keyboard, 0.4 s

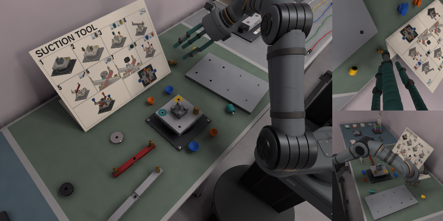R 68 585 716, -68 72 10, -37 -23 -90, 51. Camera 675, 0 82 58, 100 0 0

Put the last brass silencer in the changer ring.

> d4 f32 s2 k5 e12 j11
